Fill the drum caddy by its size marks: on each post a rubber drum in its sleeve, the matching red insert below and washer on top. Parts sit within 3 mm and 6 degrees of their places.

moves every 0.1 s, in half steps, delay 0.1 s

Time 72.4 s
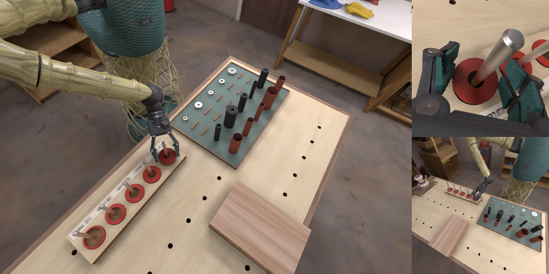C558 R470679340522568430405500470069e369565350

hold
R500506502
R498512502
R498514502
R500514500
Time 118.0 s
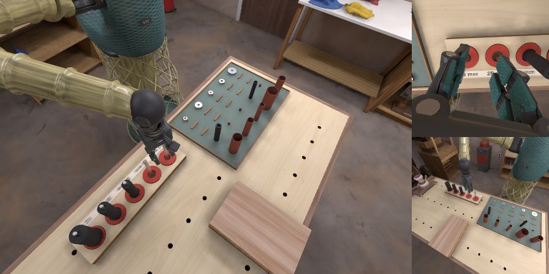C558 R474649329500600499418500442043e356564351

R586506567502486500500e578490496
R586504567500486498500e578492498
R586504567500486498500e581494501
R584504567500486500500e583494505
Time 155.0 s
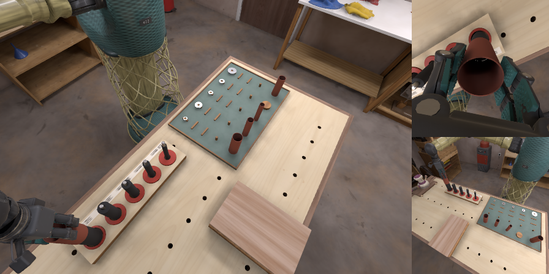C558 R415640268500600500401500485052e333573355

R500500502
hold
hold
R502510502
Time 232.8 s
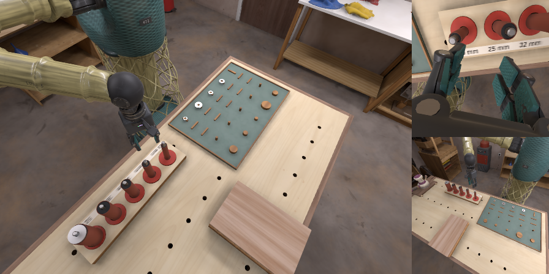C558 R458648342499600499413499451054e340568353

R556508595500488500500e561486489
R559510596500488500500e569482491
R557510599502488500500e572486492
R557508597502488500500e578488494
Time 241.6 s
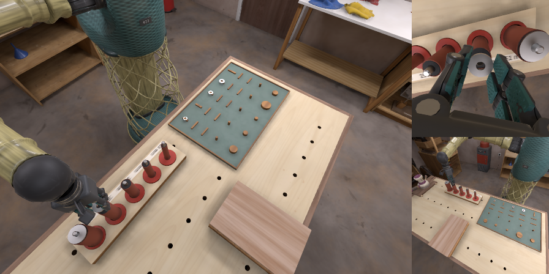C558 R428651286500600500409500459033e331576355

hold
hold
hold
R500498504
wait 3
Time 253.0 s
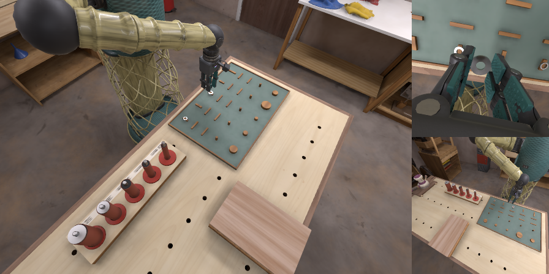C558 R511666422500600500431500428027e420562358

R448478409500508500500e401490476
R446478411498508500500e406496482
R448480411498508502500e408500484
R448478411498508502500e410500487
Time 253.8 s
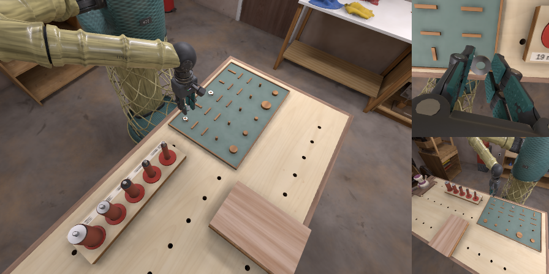C558 R487656382501600500423501437027e377562350

R450478411498508500500e426506504
R448478411498508500500e428508506
R446478411500508502500e434508507
R448478411500508500500e441508508
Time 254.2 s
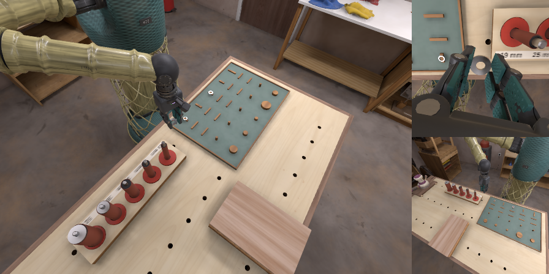C558 R475652361500600500419500442027e359564351

R450478411498508500500e443510508
R448478411498508500500e449508510
R448480411498508502500e453508509
R448478411498508502500e459510508
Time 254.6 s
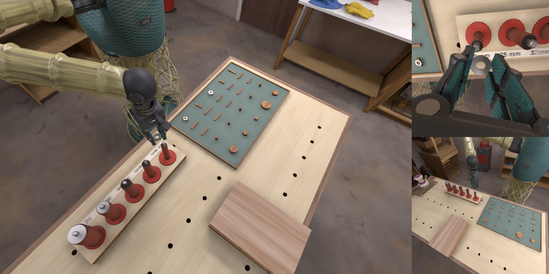C558 R463647341501600500415501447027e346566353

R448478411498508500500e463510508
R448480411498508500500e467508508
R446488411498510500500e473508507
R451502415500510502500e480512504
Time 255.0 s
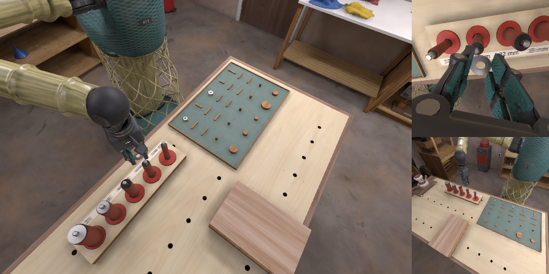C558 R451642321501600500412501452027e337568355

R463522436500510502500e490518499
R475540456498508500500
R488538479
R497524494498502500500
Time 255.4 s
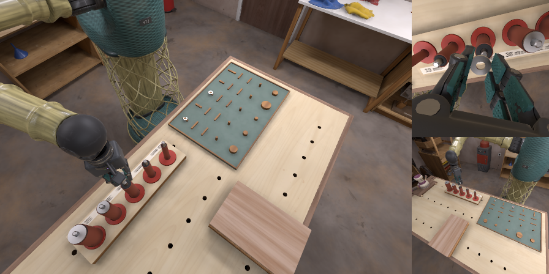C558 R442647306500600500409500459027e334572355

R502514502
R502508504
R502504502
hold
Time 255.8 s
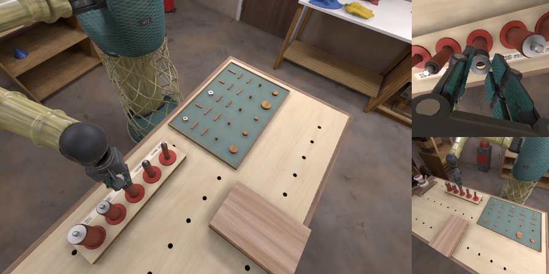C558 R442651305500600500409500459027e334573354

hold
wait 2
R500498502
R500498504
hold
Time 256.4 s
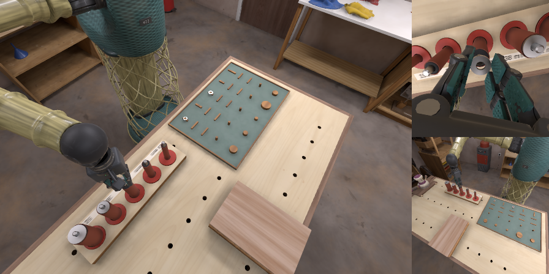C558 R442651305500600500409500459027e334573354

hold
hold
R502504502
R502510502
R502512502
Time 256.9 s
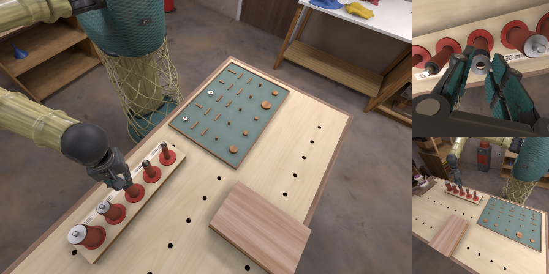C558 R442652305500600500409500459027e334573354

R500512502
R500514502
R500518502
R500520502
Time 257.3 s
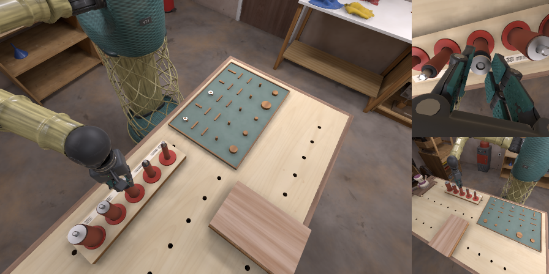C558 R442655305500600499409500459027e334574354

R500516502
R500508502
hold
R500500502
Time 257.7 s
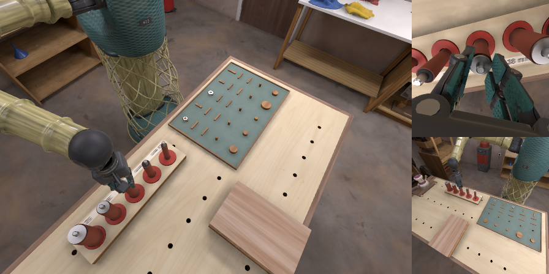C558 R442658305500600500409500459027e335574354

hold
R500500502500500500510
hold
hold
hold
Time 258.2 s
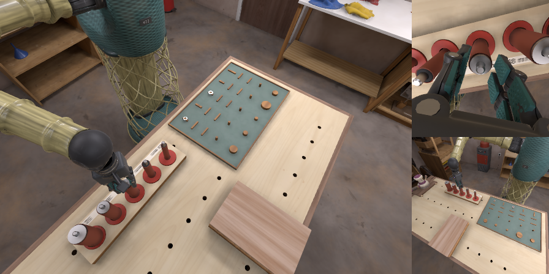C558 R442658305500600500409500459038e335575354

R502496502
R502486502
R502472502e494498503
R503448508500498500500
R510432519500496500504
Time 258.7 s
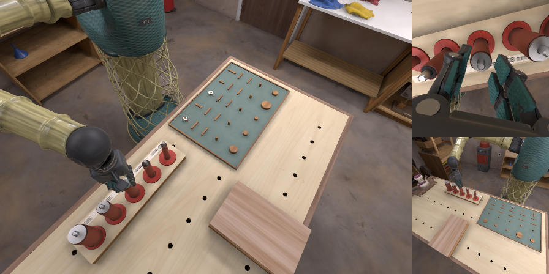C558 R442654305500600500409500459038e334574354

R527436545500492500500
R542460572500488502500e514480501
R552484587500490502500e520488496
R550506589500492500500
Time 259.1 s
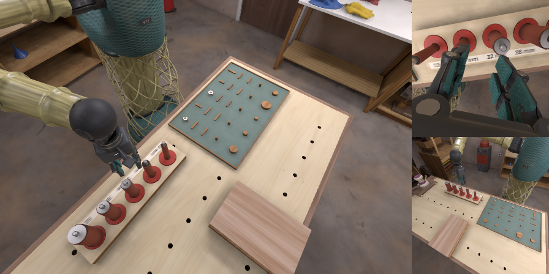C558 R449642317500600499412500453042e335569355

R550514589502490500500
R550516591502490500500e535490492
R554514593500492500500e541492492
R554514593500492500500e547490491
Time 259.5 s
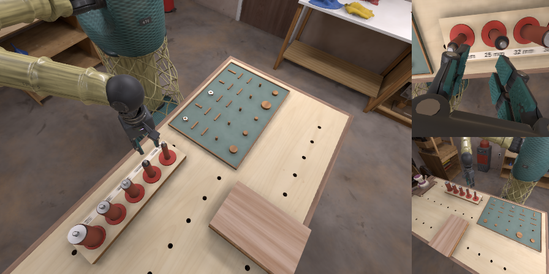C558 R460645337500600499415500447042e341566354

R554516593502492500500e551490490
R552516591502492500500e557488492
R552516591502492500500e562486493
R552514589502492498500e562492493
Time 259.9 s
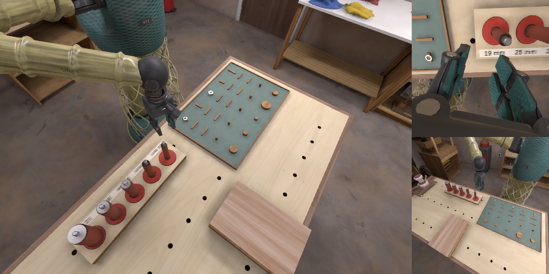C558 R471649357499600499418499442042e353563352

R552514591502490498500e568492495
R552514591502490500500e574490496
R552514591500492500500e578490500
R552516591500492500500e581492501
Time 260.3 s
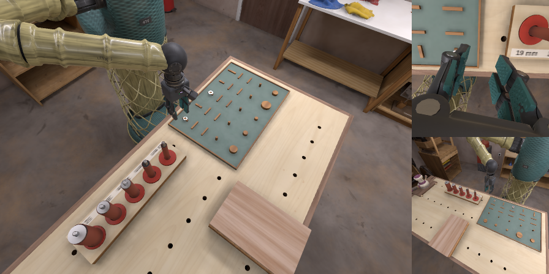C558 R483652377500600499423499437042e369561351

R552514591502492500500e583494503
R550514589502492498500e583494507
R550516591500492498500e588496511
R552514589500492500500e592498514
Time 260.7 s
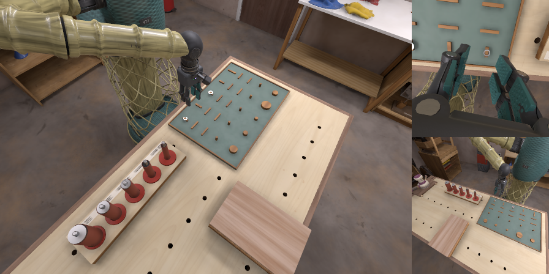C558 R494656397500600499427499432042e388559352

R554514591502490500500e594498518
R552518589502490500500e593500522
R550524587500490498500e593508524
R547532585500490498500e593516526
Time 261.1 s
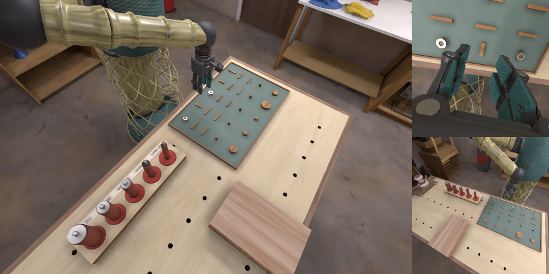C558 R506660417499600499432499427042e409558356

R545548578502490500500e591524526
R539564568502490500500e585538523
R527572549500490498500e568540519
R515572529500492498500e547542511
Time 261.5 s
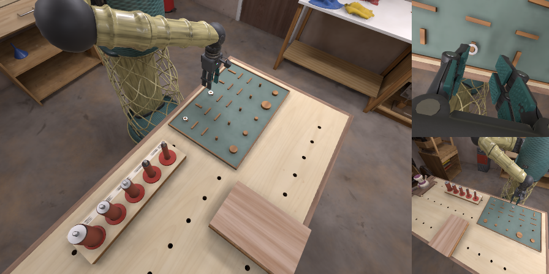C558 R515672434499600499438499422042e430563362

R505556513e526536503
R502534504500498498500e510522499
R500516502
R500504500500498500500
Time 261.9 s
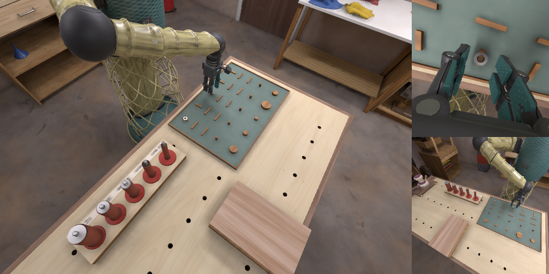C558 R517682437500600499440499420042e438571364

hold
hold
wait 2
R500500498
hold
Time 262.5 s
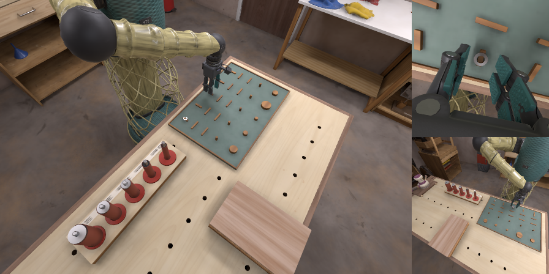C558 R517682436500600499441499419042e438571364

hold
hold
R500514500
R500528500502502500500
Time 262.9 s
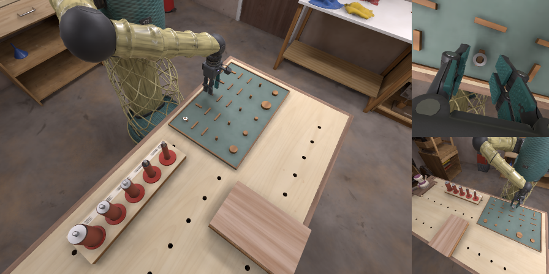C558 R517683436500600499441499419042e438571364

R500530502
R500526502500500500500
R500514502
hold
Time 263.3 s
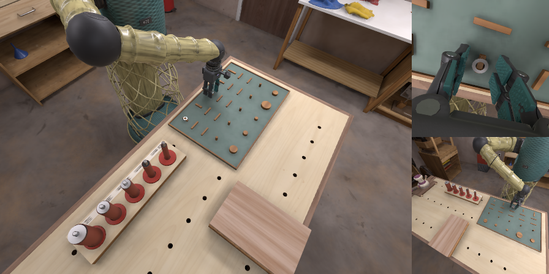C558 R517689436500600500440500420042e439574364

hold
R500500500500500500460
R500500500500500500460e495510494
R500500500500500500464e495510494
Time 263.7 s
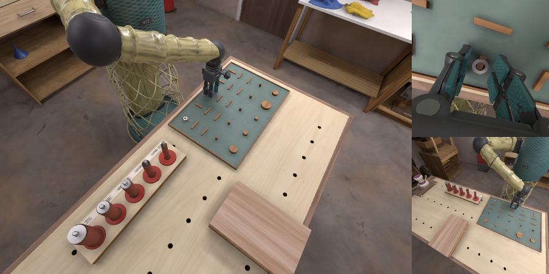C558 R517689436500600500440500420025e440574364

hold
R500496502
R500490502
R500480500
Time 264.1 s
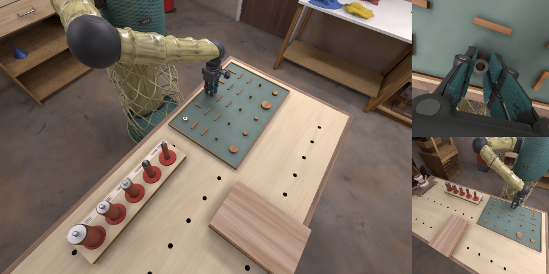C558 R517688436500600500440500420020e439575363

R500470500
R500470500
R500478500
R500486500
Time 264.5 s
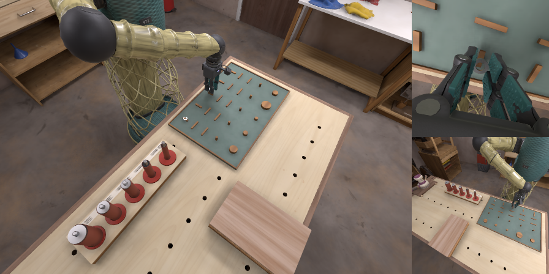C558 R517683436500600500440500420020e438571364

hold
hold
hold
R495496490
R488492477e472500485
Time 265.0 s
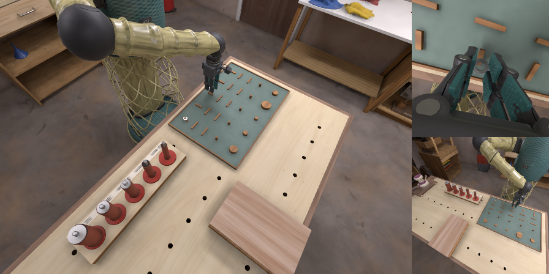C558 R517682436500600500440500420020e437570364

R475484456500502500500e451496477
R465476437500504500500e431484471
R460470424500506500500e416482469
R455468418500506500500e408482470
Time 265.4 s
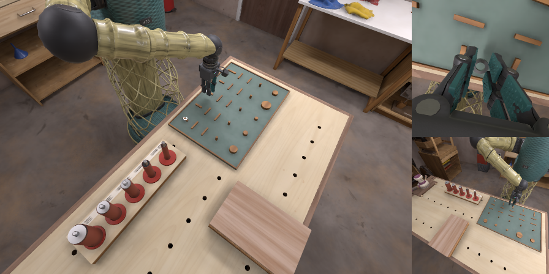C558 R512678427500600500439500421020e427568359

R453466415e407484474
R453466415500504502500e407484478
R455468414498506502500e410488482
R455468414498506500500e408488486
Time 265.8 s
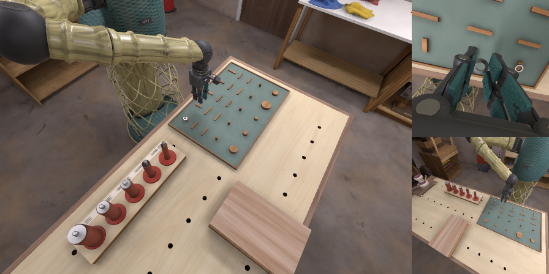C558 R501671408501600500436501423020e406565353

R453468415500506500500e408490490
R453466415500506502500e413492493
R455468414498506502500e421496496
R457468414498504500500e419496499
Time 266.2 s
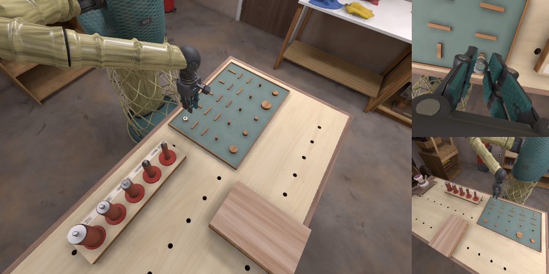C558 R491663389501600501433501426020e385563350

R455468416498504500500e422498500
R455466414498506502500e430498503
R455466416500506502500e432500505
R457466416500506500500e434502507
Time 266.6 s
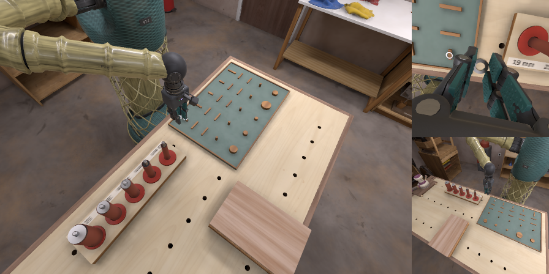C558 R480656369501600500430500429020e367563350

R457466416498504500500e443500508
R455466414498504502500e445504508
R455468414498506502500e449506508
R455470414498506500500
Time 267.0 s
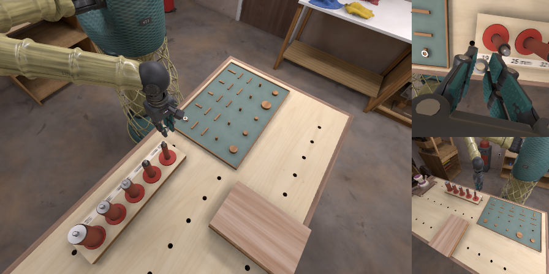C558 R470649350501600500427501431020e353564352

R454472412498506500500
R455482416500506500500
R463510432500506500500e478520500
R472536447498506502500e485528496
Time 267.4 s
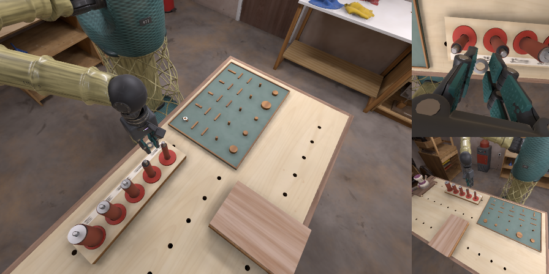C558 R460643331501600500424501435020e343565354

R485540469e496518496
R495530490498502500500
R500514502
hold
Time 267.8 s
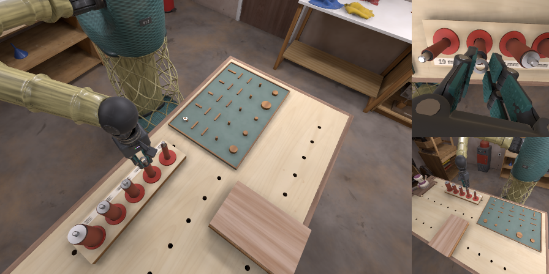C558 R455651323500600500422500437020e341569353

hold
R502500502
hold
hold
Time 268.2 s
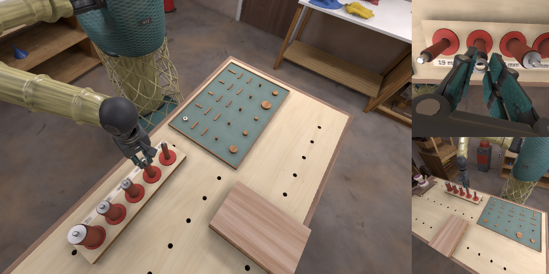C558 R456651323500600499422500437020e341569353

hold
R502498504
hold
hold
